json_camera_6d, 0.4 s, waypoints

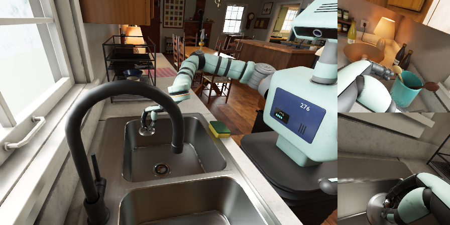R -89 61 674, -25 94 22, -79 -33 51, 13, tips 13 26 105, 20 53 105, 6 51 106. L 163 96 110, -89 44 8, -21 -59 78, 81, tips 13 10 103, 18 -89 104, 3 -89 105. Camera 1355, 4 -87 -50
{"right": {"position": [-0.089, 0.061, 0.674], "rotation": [-0.553, 0.052, -0.831, -0.794, -0.332, 0.508], "gripper": 0.013, "thumb": [0.013, 0.026, 0.105], "index": [0.020, 0.053, 0.105], "middle": [0.006, 0.051, 0.106]}, "left": {"position": [0.163, 0.096, 0.110], "rotation": [-0.392, -0.681, -0.618, -0.214, -0.586, 0.782], "gripper": 0.081, "thumb": [0.013, 0.010, 0.103], "index": [0.018, -0.089, 0.104], "middle": [0.003, -0.089, 0.105]}}

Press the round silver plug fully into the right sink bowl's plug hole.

{"right": {"position": [-0.029, 0.181, 0.719], "rotation": [-0.576, 0.048, -0.816, -0.779, -0.336, 0.530], "gripper": 0.000, "thumb": [0.014, 0.037, 0.102], "index": [0.019, 0.048, 0.104], "middle": [0.005, 0.046, 0.104]}, "left": {"position": [0.162, 0.097, 0.109], "rotation": [-0.393, -0.681, -0.618, -0.213, -0.586, 0.782], "gripper": 0.081, "thumb": [0.013, 0.010, 0.103], "index": [0.018, -0.089, 0.104], "middle": [0.003, -0.089, 0.105]}}
